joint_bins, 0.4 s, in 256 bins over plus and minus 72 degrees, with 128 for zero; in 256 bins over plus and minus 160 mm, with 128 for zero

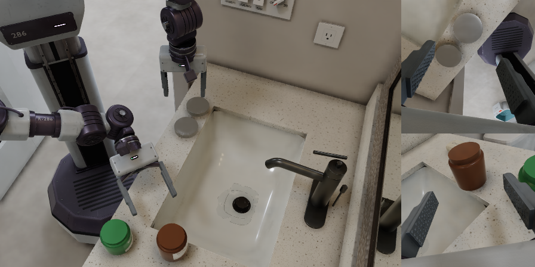R joints 73 -3 -116 87 1 -84 -67, 617 133 68, 95 10 -31, 10 -99 1, 92. L joints 132 -18 130 132 46 15 -39, 386 304 158, 0 0 -100, -40 -92 0, 86. Torso joints 783. Camera 1038 75 854, -57 24 -79, 39 92 0

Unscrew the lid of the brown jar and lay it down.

done
